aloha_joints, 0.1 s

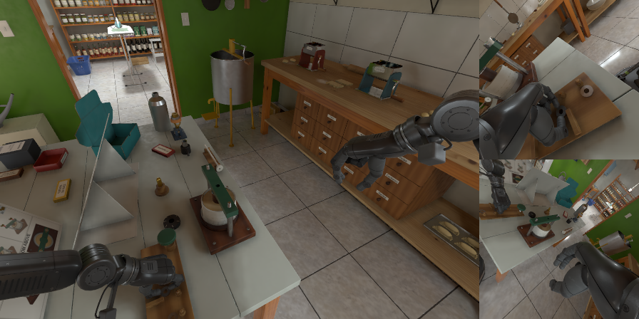R joints 66 75 -49 113 96 -72 -9, 419 -299 314, 1 0 -100, 71 70 1, 29, tips 15 25 125, 24 69 126, 6 69 125, -10 40 66, -21 39 59. L joints 79 54 -123 107 86 -17 -25, 353 167 8, 0 0 -100, -30 95 0, 10, tips 17 -29 107, 18 -63 108, 6 -45 64, -10 -42 58, -22 -41 52. Torso joints 361. Base. Camera 80 -9 666, 78 -8 -62, -10 -99 0
[1.376, 0.935, -2.144, 1.875, 1.496, -0.296, -0.440, 0.10, 0.017, -0.029, 0.107, 0.018, -0.063, 0.108, 0.006, -0.045, 0.064, -0.010, -0.042, 0.058, -0.022, -0.041, 0.052, 1.156, 1.302, -0.859, 1.966, 1.680, -1.249, -0.155, 0.30, 0.015, 0.025, 0.125, 0.024, 0.069, 0.126, 0.006, 0.069, 0.125, -0.010, 0.040, 0.066, -0.021, 0.039, 0.059, 0.361, 0.000, 0.000, 0.000]

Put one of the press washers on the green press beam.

[1.393, 0.947, -2.139, 1.892, 1.499, -0.313, -0.436, 0.00, 0.017, -0.033, 0.105, 0.018, -0.058, 0.106, 0.006, -0.045, 0.064, -0.010, -0.042, 0.058, -0.021, -0.040, 0.053, 1.156, 1.303, -0.859, 1.966, 1.680, -1.249, -0.155, 0.30, 0.015, 0.025, 0.125, 0.024, 0.069, 0.126, 0.006, 0.069, 0.125, -0.010, 0.040, 0.066, -0.021, 0.039, 0.059, 0.361, 0.000, 0.000, 0.000]
